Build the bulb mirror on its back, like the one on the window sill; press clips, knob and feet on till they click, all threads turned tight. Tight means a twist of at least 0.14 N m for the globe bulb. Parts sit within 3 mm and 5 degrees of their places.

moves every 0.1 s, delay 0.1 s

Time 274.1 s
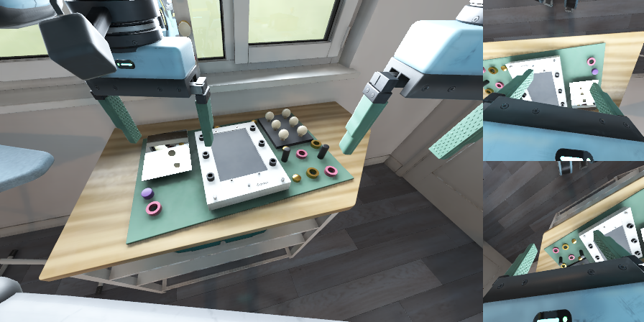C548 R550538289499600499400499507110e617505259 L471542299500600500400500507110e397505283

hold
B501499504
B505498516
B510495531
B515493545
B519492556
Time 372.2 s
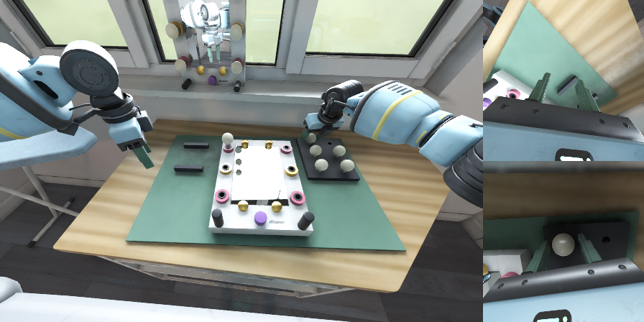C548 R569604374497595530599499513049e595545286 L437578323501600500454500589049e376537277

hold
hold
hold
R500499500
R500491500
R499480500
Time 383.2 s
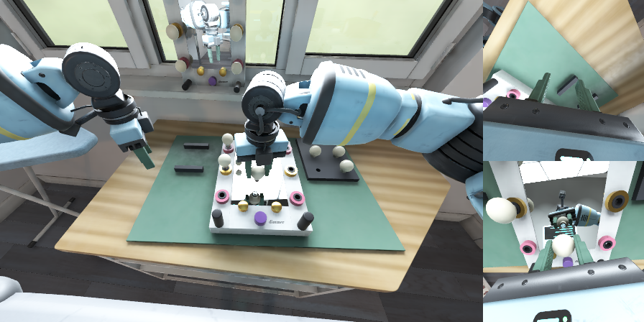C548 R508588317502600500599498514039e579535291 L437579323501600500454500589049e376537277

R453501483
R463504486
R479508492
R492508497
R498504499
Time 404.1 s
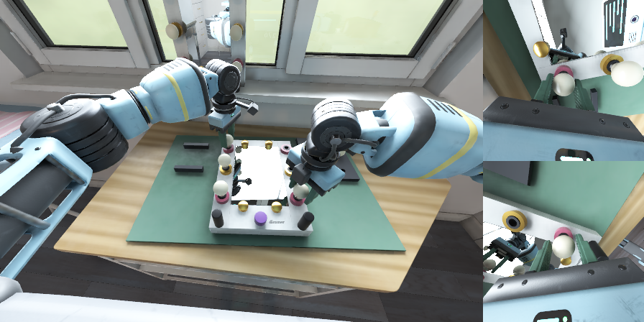C548 R539595307501600499559498419047e609543278 L487594357501600500444501417038e433542301

R500499499500448500500 L500500499500553500500
R500500500500448500500 L500500499500552500500
R500500500500448500500 L500500499500552500500
R500500500500448500500 L500500499500553500500e501498501
R500500500499448500500 L500500499500553500500
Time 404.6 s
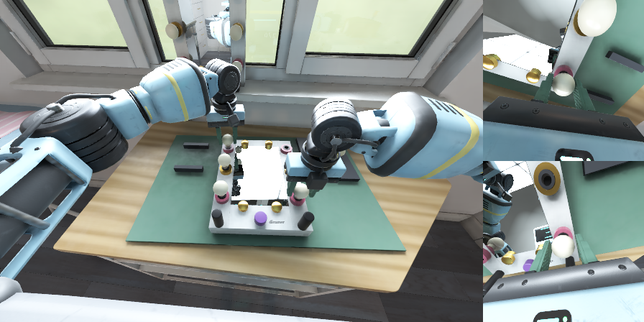C548 R539595307501600499599499514047e609542278 L487594357501600501400501509038e433542301

R500500500499448501500 L500500499500553500500
R500500500500448501500e502498499 L500500499499553500500
R500500499500448500500 L500500499500553500500e501498501
R500499499500448500500 L500500499500552500500
R500500500500448501500 L500500499500552500500
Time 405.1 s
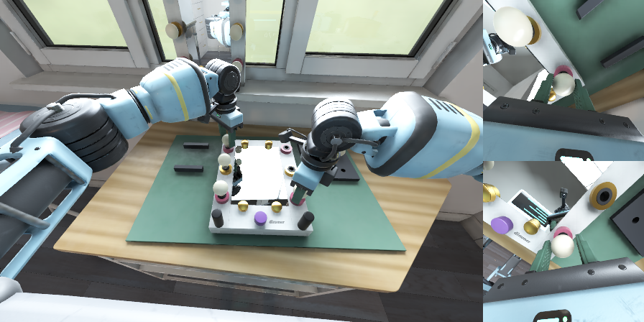C548 R539595307501600499552501585047e609542278 L487594358501600500445500583038e433542301

R500501500499448501500 L500500499500552500500
R500500500500448500500 L500500499500552500500e499499500
R500499500500448500500 L500500499500552500500
R500499500500448500500 L500500499500552500500
R500500500499448500500 L500500499500552500500e501498501
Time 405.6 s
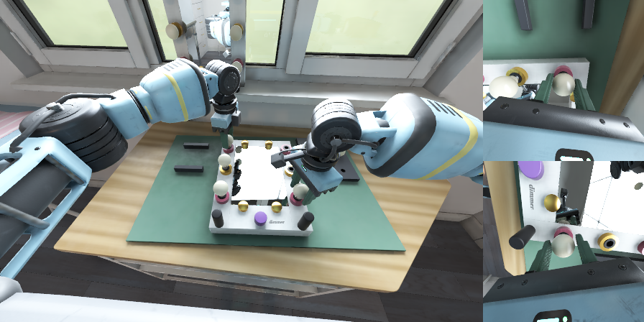C548 R539595307501600499449501586047e609543278 L487595357501600500547499588038e433542301

R500500499499448500500 L500501499500552500500
R500500499500448501500e499498500 L500501499500552500500
R500500500500448501500 L500501499500552500500
R500500500500448500500 L500501499500552500500
R500500500500448500500 L500501499500553500500e500499501
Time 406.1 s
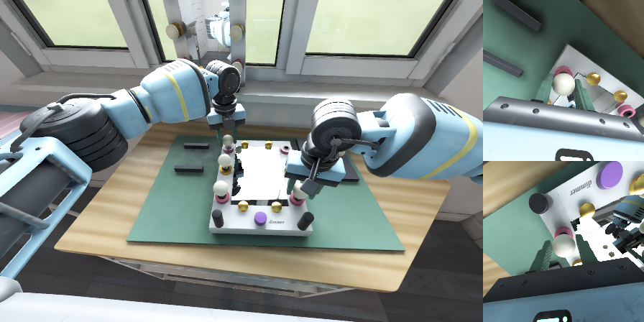C548 R539595307501600499401501516047e609543278 L487595358501600500598499521038e433542302

R500500500500452500500 L500501499500549500500
R500500500500470500500 L500500499500530500500
R500500500500489500500 L500500499500511500500
hold
hold
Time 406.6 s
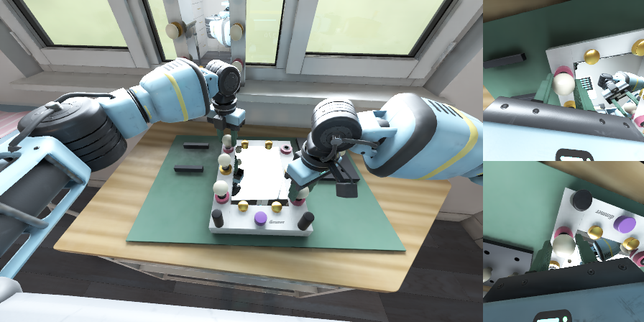C548 R539595307501600499413500452047e609543278 L487595357501600501590500455038e433542301

R500500500499479500500e500497500 L500500499499498500510
R500500500499461500489 L500500499499494500508
R500500500500471500500 L500500500500477500500
R501500500500494500500 L500501500500458500500
R501500500500521500500 L501500501500449500500e500499500
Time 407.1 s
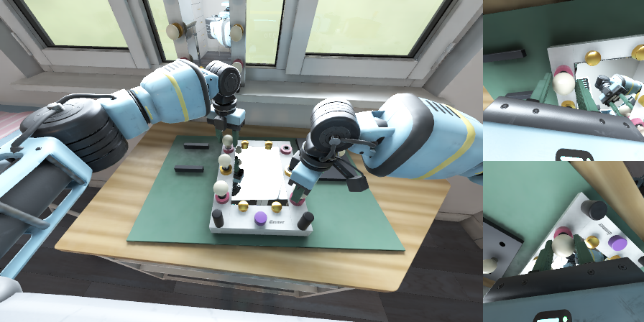C548 R539595307501600499436499423039e609543278 L487595357501600500595499469046e433542302

R501500500501542499500 L500500501500448500500
R501500500501551499500e500498500 L500499500500448500500
R501501500500553500500 L500500499500448500500
R501501500500553499500 L500500500500448500500
R501501500500553499500e499498501 L500501500499448500500e501498500
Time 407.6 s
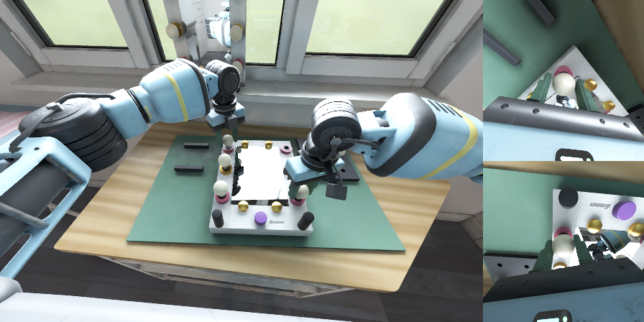C548 R539595307500600499402500482039e609543278 L487595357501600500579499561046e433542302

R501501500501553499500 L500500500499448500500
R501501500501552499500 L501499500500448500500
R501501500500552499500 L500500500500448501500
R501501500500552499500e499498500 L500500500500448501500e501499500
R501501500500552499500 L500500500500448500500
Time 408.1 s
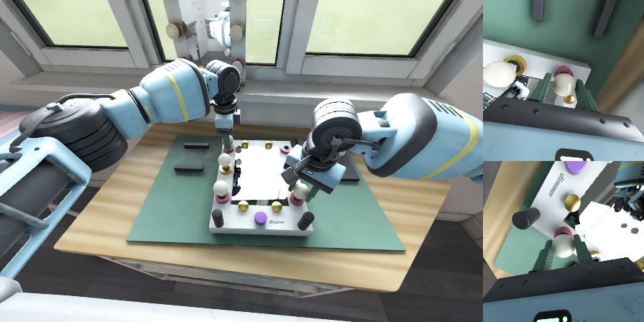C548 R539595307500600499431501572039e609543278 L487595357501600500493500600046e433542302

R501501500500552499500 L500500500500448500500
R501501500500552499500 L500501500499448500500e501500500
R501501500500552500500 L501500501500448500500
R500501500500552500500e500498500 L501500501500448500500
R501501500500552499500 L501500500500448500500
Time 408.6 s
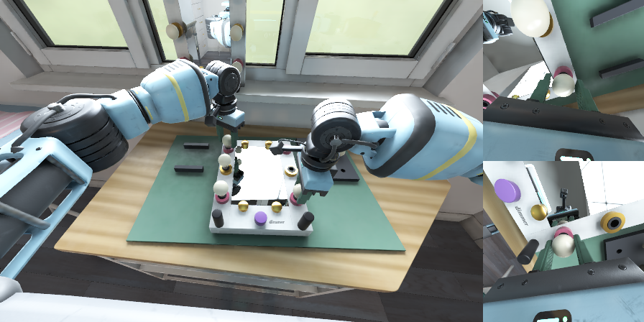C548 R539595307500600499521501598039e609544278 L487595358501600500413500550046e434542302

R501501500500552499500 L500500500500448500500e499499500
R501501500500552499500 L500500500500448500500
R501501501500552499500e501498500 L500500500500448500500
R501501501500552499500 L500500500500448500500
R501501501501553499500 L500500500500448500500e498499499
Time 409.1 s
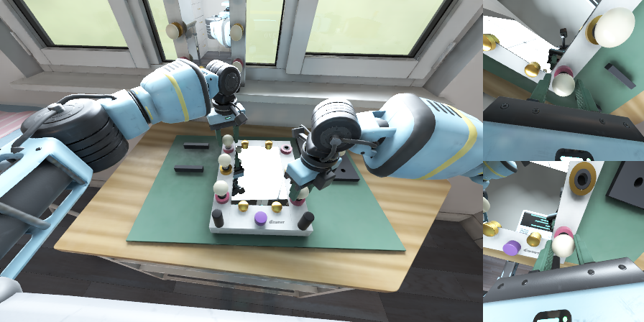C548 R539595307500600498593500537039e609542278 L487595357501600500410501456046e433542302

R501501501501553499500 L500500500500448500500
R501501501501552499500 L500500500500448500500
R501501501500552499500 L500501500500448500500e501500501
R501501500500552499500 L500500500500448500500
R501501500500552499500e498497501 L500500501500452500489
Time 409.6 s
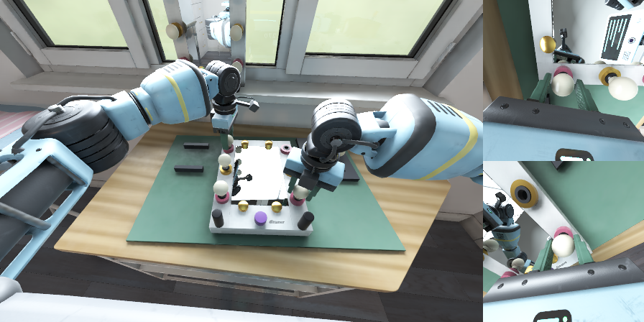C548 R538595307500600499582499443039e609543278 L487595357501600500486500401046e433543302

R501501500500552499500 L500500500500471500500
R501501500500548499508 L500500500500495500500
R501501500499529499500 L501500499499522500500
R501501500499506499500 L500500499500543500500
R500499500500479500500 L501500499500553500500e498497499
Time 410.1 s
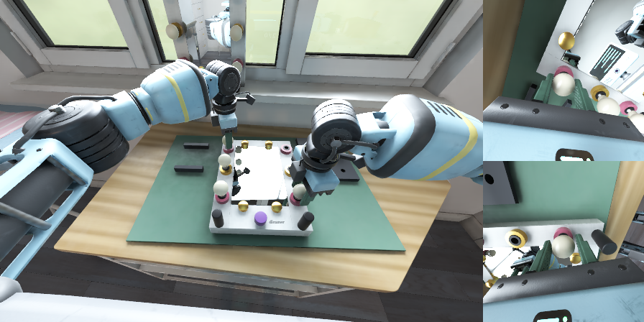C548 R539596307501600498513498401047e609543278 L487595358500600500509500400038e433543301

R499499500500458500500 L501500499500555500500
R500499500500449500500 L501500499500554500500
R500500500500448501500e500498500 L501500499500554500500
R500500500500448501500 L500500499500555500500e499498500
R500500500500448500500 L500500499499555500500
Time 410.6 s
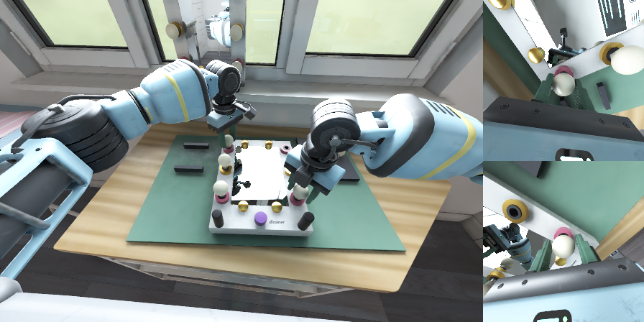C548 R539595307501600499574498433047e609543278 L487595357501600501427501432038e433543301

R500500500500448500500 L500500499500554500500
R500500499500448500500 L500500499500554500500
R500500500500448501500 L500501499500554500500e501498501
R500500500499448501500 L500501499500554500500
R500500500499448500500 L500501499500554500500
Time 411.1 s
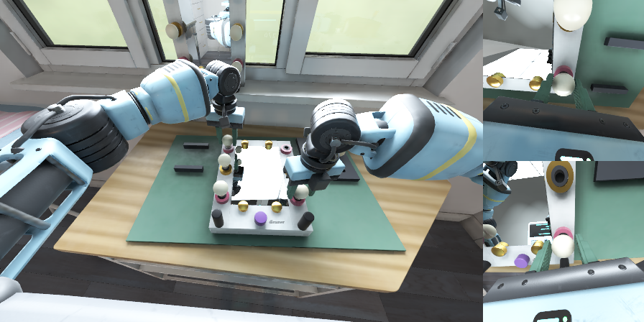C548 R539596307501600499597500524047e609543278 L487595358501600501404501527038e433542301

R500500500500448500500e500497500 L500501499499554500500
R500500500500448501500 L500501499500555500500
R500500500500448501500 L500501499500554500500
R500500500500448500500 L500501499500554500500e499498500
R500499500500448500500 L500501499500554500500
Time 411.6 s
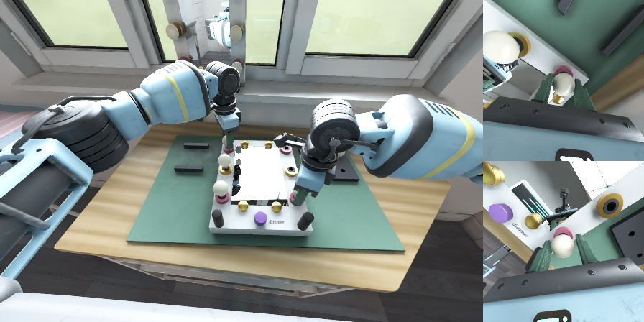C548 R539596307501600499525501597047e609543278 L487595358501600500482500598038e433543301

R500499499500448500500 L500501499500554500500
R500500500499448501500e500498500 L500501499500554500500
R500501500499448500500 L500501499500554500500
R500500500500448500500 L500501499500553500500e500497500
R500500500500448501500 L500501500500547500500
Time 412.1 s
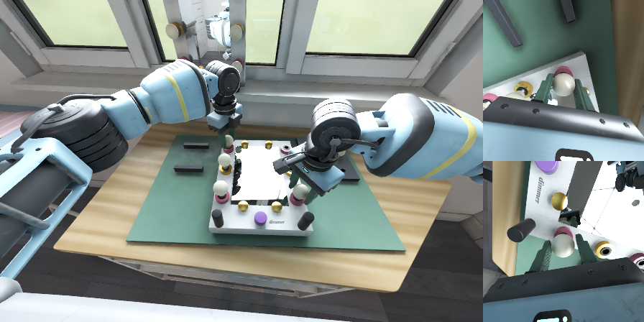C548 R539595307501600498441502581047e609543278 L487595357501600500567499575038e433543301

R500500500500448501500 L500500500500540500500
R500500500500448500500 L500500500500533500500
R500500500500452500500 L500500500501525500500
R500500500499470500500 L500500499501514500500
L500500500500506500500
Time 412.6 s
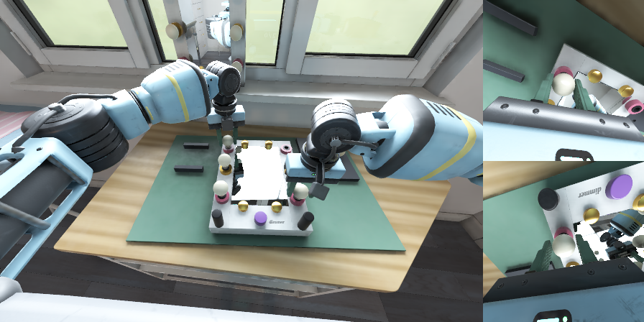C548 R539596307501600499400501498047e609544278 L487595357501600500599499515039e433542301

R500500500500498500500 L500500500
Re500496500
hold
hold
R500500500500479500500 L500500500500500500512
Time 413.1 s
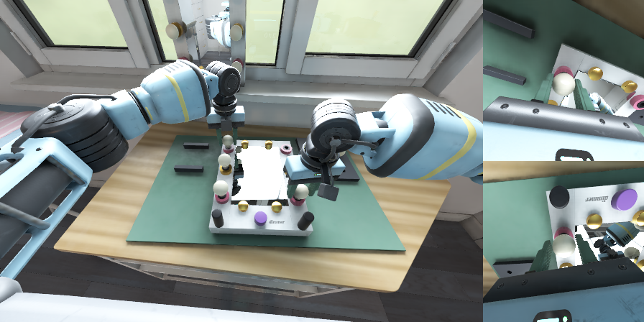C548 R539596307501600499401501488047e609543278 L487595357501600500599499511038e433542302

R500500500500457500500
R500500500500449500500 L500499500
R500500500500452501489 L500496500
R500500500500471500500 L500489500
R501500500500494500500 L500481498500499500500
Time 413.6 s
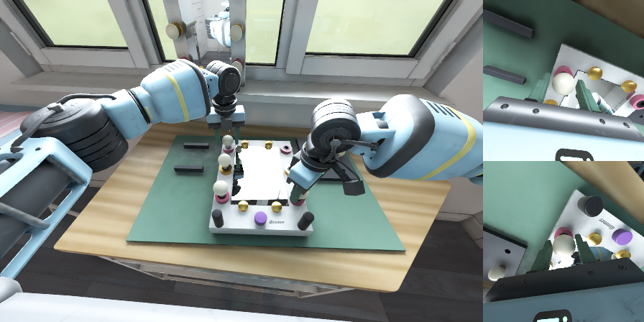C548 R538596307500600499430499428039e609544278 L487595357501600500599499511050e433542302

R501500500500521500500e500496500 L500475494500494500500
R501500500500541499500 L499472489500487500500e490483499
R501500500500550499500 L499475481500483500500
R501500500500552499500 L499482473500482500500
R501500501500552499500 L499491468499482500500
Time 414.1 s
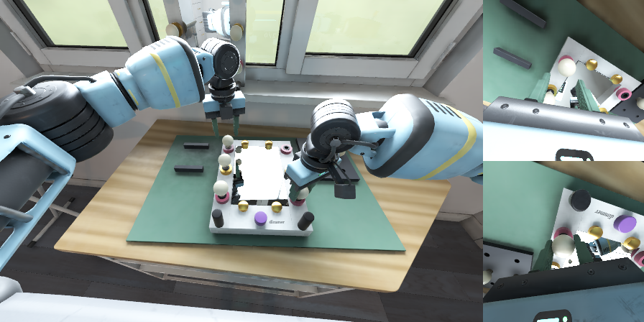C548 R539596307501600499407500463039e609543278 L487582352501600501596499527050e429535301

R501500501500551499500 L499495467499482500500
R501501501501551499500e500498500 L499499467499482500500e480498497
R501501500501552499500 L499502470500484500500
R501501500500552499500 L499506480500489500500
R501501500500551499500 L500509490499494500500
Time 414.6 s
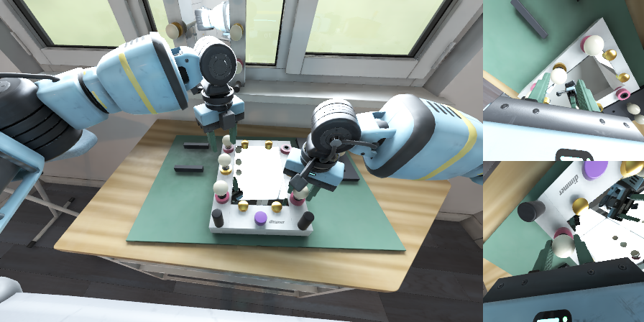C548 R539596307500600499417501555039e609543278 L486579335501600501583499556050e418534300

R501501500500551499500e498498501 L500506496499497500500
R501501500500551499500
R501501500500551499500
R501501500500547499500
R501501500500530500500
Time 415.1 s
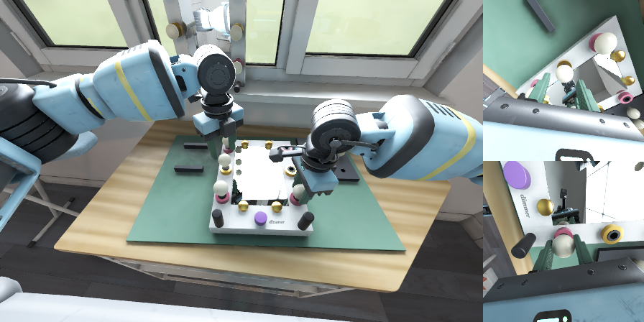C548 R539596307501600499506501600039e609544278 L486582332501600500579499561050e416536299

hold
hold
hold
R501500500500521499500e498496501 L501510501
R501501500500542499500 L501520501
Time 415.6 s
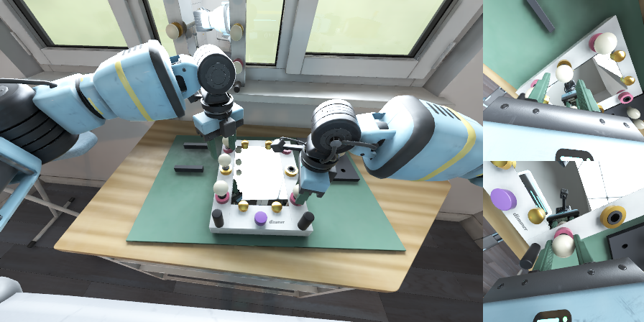C548 R539596307500600499524501597039e609544278 L486582332501600500579499561050e416536299

R501501500500550499500 L500525501
R501501500500551500500e500499500 L500524500
R501501500500551499500 L500517500
R501501500500551499500 L500507500500500500485
R501501500500551499500 L500502500500501500500
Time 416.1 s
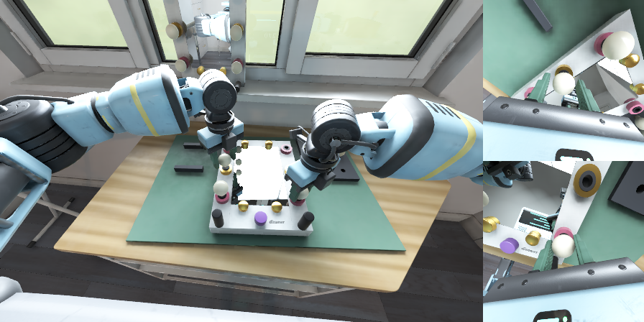C548 R539596307500600498590500544039e609543278 L486593332501600500579499561050e416541299

R501501500501551499500e500498500 L500501500500505500500
R501501500501551499500 L500500500500522500500
R501501500500550499500 L500501500500540500500e500498500
R501501500500545499500 L500501500500548500500
R501501500500539499500 L500501500500549500500
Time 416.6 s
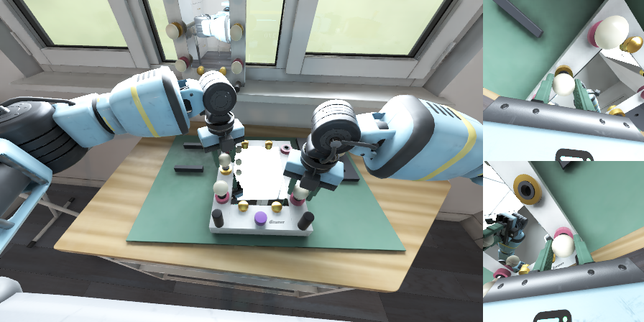C548 R539596307500600499588499452039e609543278 L486593333501600500594499533038e416541299

R501501500500532499500 L500501500500549500500
R501501500500525499500 L500501500500546500500e500499500
R501501500499514499500 L500501500500529500500
L500501500500511500500
R500500500500501500500
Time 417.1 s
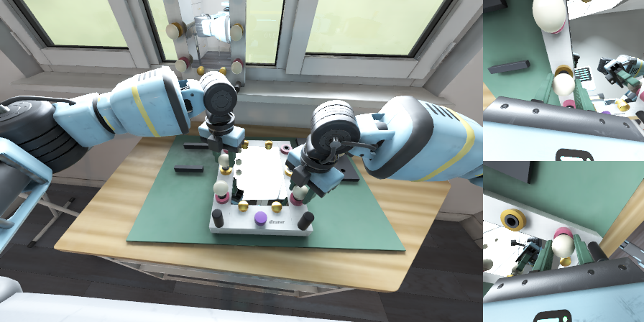C548 R539596307501600499552499415039e609544278 L486593333501600500590500456038e416541300

hold
hold
R500500500500520500500e500497500 L500501500500520500500
R500501500500536499500 L500501500500537500500
R501501500500527499500 L499501500500528500500
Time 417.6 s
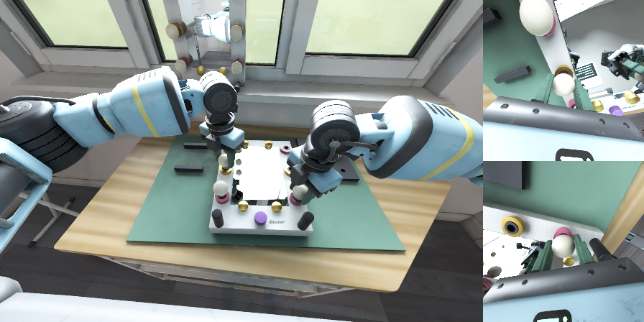C548 R538596307501600499534499406040e609543278 L486593333500600500578500437038e416541299

R500500500500511500500
R500500500
L499501500500500500500
hold
L500500500
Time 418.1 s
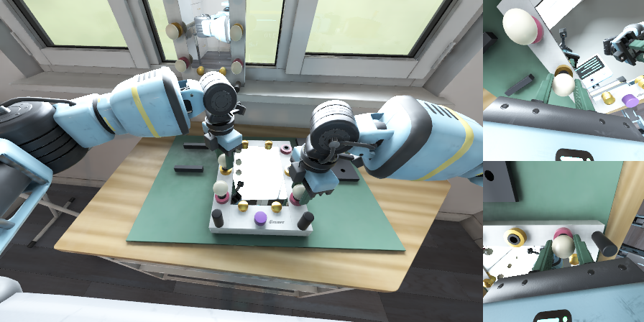C548 R539596307501600499519499402039e609543278 L486593333501600500566500425038e416542299

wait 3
R500500500500500500512 L499500500500499500509
L499500500500494500500
R500499500 L499501500500475500500
R500496500 L500500500500456500500
R500488500 L500500500500448500500e500499500
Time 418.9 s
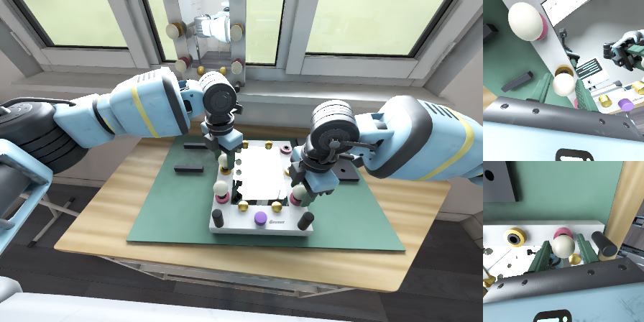C548 R539596307501600499519499402051e609543278 L486594333501600500577500437047e416542299

R500479501 L500500500500447500500
R501468503500495500500 L500499500500446500500
R503461506500488500505 L500500500500446500500e500499500
R509465516500484500500 L500500500500446500500
R516476527500482500500 L500500500500446500500
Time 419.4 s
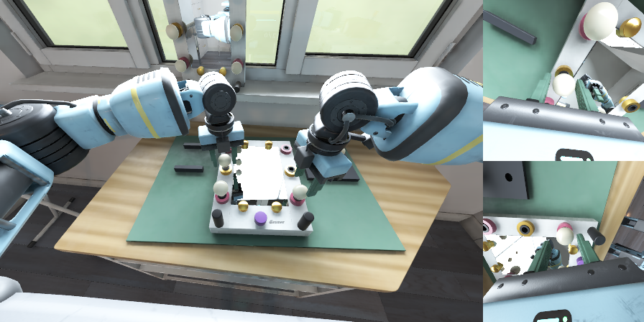C548 R539583308501600499527499404051e609537278 L486594333501600500595499531047e416542299

R520492535500481500500 L500500500500446500500e502499501
R522504538500480500500 L500500500499446500500
R522512538500480499500 L500500500499446500500
R522514538500481499500 L500500500500445500500e502499501
R522515539501481500500 L500500500500445500500
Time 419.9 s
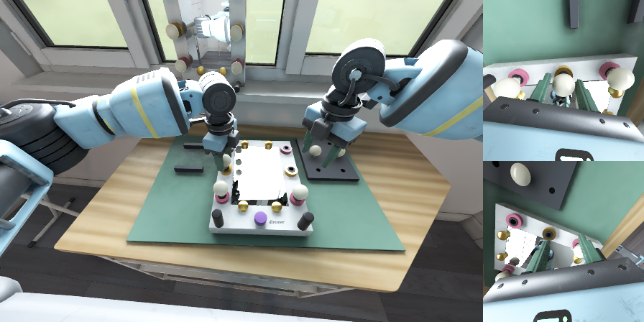C548 R551580328501600498562498422056e607537279 L486594333501600500514500599047e416542299

R522515539501480500500 L500500500500446500500
R522515538501480500500 L500500500500446500500e500499500
R521516538500481500500 L500500500500446500500
R521516536500482500500 L500500500500446500500
R519516533501483499500 L500501500499446500500e500500500
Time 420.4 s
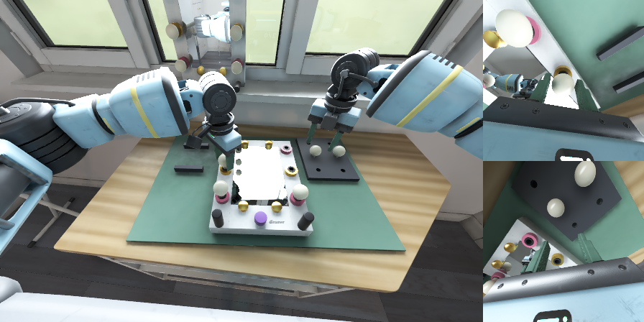C548 R562587346500600498584499446056e602540282 L486593333501600501430500571047e416542299

R512516522501488499500 L500500500499446500500
R505516510501494500500 L500499500500446500500
R502510503 L500500500500446500500e500499500
R501504501 L500500500500446500500
L500500500500446500500
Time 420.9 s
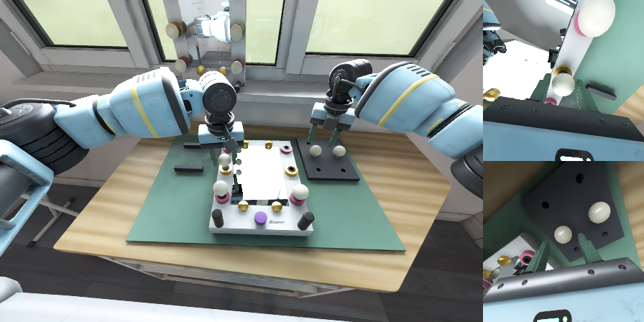C548 R568594356500600499592499462056e596543285 L486593332501600500403501478047e416542299

L500501500500450500500
L500500500500468500500e500498500
hold
hold
hold
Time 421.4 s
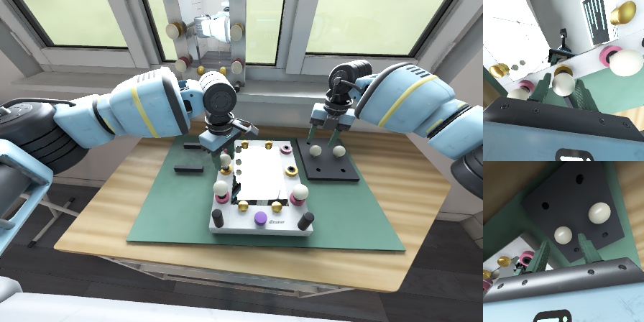C548 R568594356501600499592499462056e596543285 L486593333501600500439501421047e416542299

R499510500 L500500500500501500488
R499520499 L500500500500505500500
R500525499 L500500500500524500500
R500524500 L500501500500544500500
R500517500 L500501500500552500500
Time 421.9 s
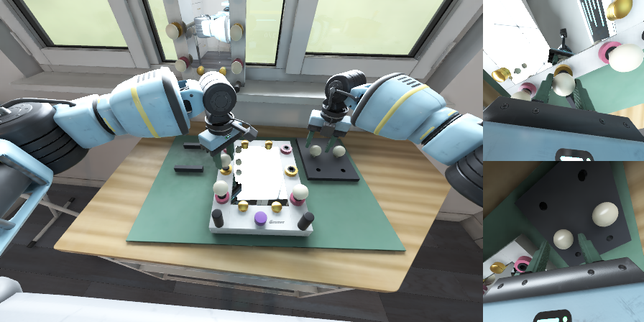C548 R568601356501600499592499462056e596546285 L486593333501600500428501431038e416542299

R500508500500499499479 L500501500500554500500e500498500
L500501499500554500500
R500501500500500500500 L500501499500554500500
L499501499500554500500e500499500
R500499500 L499501500500554500500
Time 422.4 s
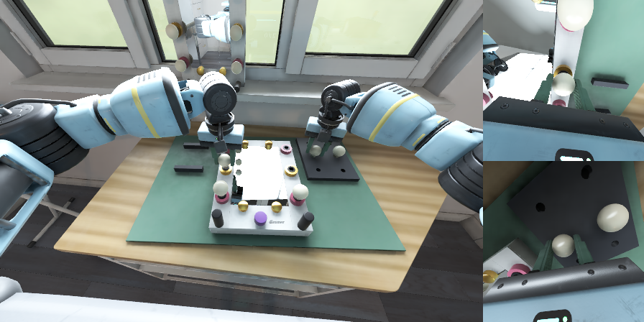C548 R568606356501600499593499462038e596548285 L486593333501600500406501533038e416542299

R500492500500500500496 L499501500500554500500
R498484500500499500500 L499501500500554500500
R489479500500494500500 L499501500500554500500e499498500
R478478501500488500500 L499501500500554500500
R471479501500485500500 L499501500500554500500
